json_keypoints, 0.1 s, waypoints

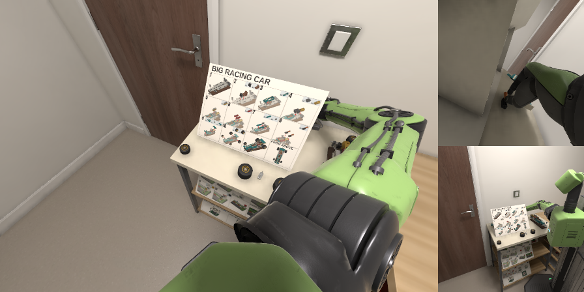R 404 -588 32, 45 21 -86, 78 38 50, 0, tips 15 38 124, 16 57 125, 6 44 74, -10 40 66. Base. Head -38 52. Camera 109 -46 556, 49 -38 -79, -61 -79 0
{"arm": {"points": [349.9, -613.7, 135.4, 396.7, -591.7, 26.6, 412.2, -584.2, 36.7], "thumb": [15.5, 37.8, 123.8], "index": [16.2, 57.3, 125.3], "middle": [6.3, 43.8, 74.4], "ring": [-9.8, 40.3, 65.9]}, "base": [0.0, 0.0, 0.000], "head": [-0.662, 0.908]}

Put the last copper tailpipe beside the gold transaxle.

{"arm": {"points": [350.1, -613.9, 130.3, 396.7, -591.8, 21.6, 412.3, -584.2, 31.6], "thumb": [14.5, 37.0, 124.1], "index": [16.3, 57.6, 125.0], "ring": [-9.9, 40.3, 66.0]}, "head": [-0.656, 0.909]}
